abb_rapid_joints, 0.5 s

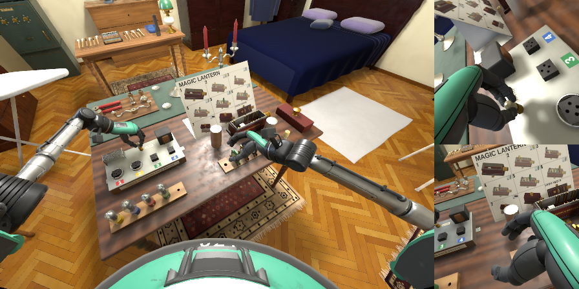R joints 17 55 -44 125 36 -36 78, 401 -66 208, 1 74 -67, 100 -2 -1, 52, tips 15 13 124, 24 80 125, 6 80 125, -10 40 66, -21 39 60. L joints 41 40 -30 48 87 -68 -75, 533 351 89, 0 -1 -100, -55 84 -1, 6, tips 16 -35 124, 24 -56 125, 5 -57 125, -10 -43 56, -22 -42 51. Torso joints 368. Base. Head 0 50. Camera 75 -21 642, 63 1 -78, 0 -100 -1
T_ROB_R: MoveAbsJ [16.9,55.3,-44.0,124.9,35.8,-36.0,77.6], vmax, fine, tool0;
T_ROB_R: g_MoveTo 51.8;
T_ROB_R: Set_thumb [15.2,13.4,124.4];
T_ROB_R: Set_index [23.6,80.2,125.4];
T_ROB_R: Set_middle [5.9,80.3,125.4];
T_ROB_R: Set_ring [-9.9,40.2,66.0];
T_ROB_R: Set_little [-21.5,39.3,59.6];
T_ROB_L: MoveAbsJ [40.8,39.8,-30.4,48.1,87.0,-67.8,-75.2], vmax, fine, tool0;
T_ROB_L: g_MoveTo 6.4;
T_ROB_L: Set_thumb [16.2,-35.2,124.2];
T_ROB_L: Set_index [23.9,-56.0,125.2];
T_ROB_L: Set_middle [5.4,-57.2,125.3];
T_ROB_L: Set_ring [-10.1,-43.4,55.8];
T_ROB_L: Set_little [-22.0,-42.1,51.1];
Set_torso [367.8];
Set_base [0.0,0.0,0.0];
Set_head [-0.1,49.9];

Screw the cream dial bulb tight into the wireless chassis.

T_ROB_R: MoveAbsJ [16.9,55.3,-44.0,124.9,35.7,-36.0,77.6], vmax, fine, tool0;
T_ROB_R: g_MoveTo 52.2;
T_ROB_R: Set_thumb [15.3,13.2,124.4];
T_ROB_R: Set_index [23.6,79.9,125.4];
T_ROB_R: Set_ring [-10.0,40.2,65.7];
T_ROB_R: Set_little [-21.0,39.6,58.9];
T_ROB_L: MoveAbsJ [35.3,43.0,-29.2,56.9,84.8,-61.3,-63.0], vmax, fine, tool0;
T_ROB_L: g_MoveTo 9.7;
T_ROB_L: Set_thumb [16.2,-32.7,124.4];
T_ROB_L: Set_index [23.9,-57.1,125.3];
T_ROB_L: Set_middle [5.4,-58.4,125.3];
T_ROB_L: Set_ring [-10.2,-43.7,55.5];
T_ROB_L: Set_little [-21.3,-41.2,50.8];
Set_base [0.0,-0.1,0.0];
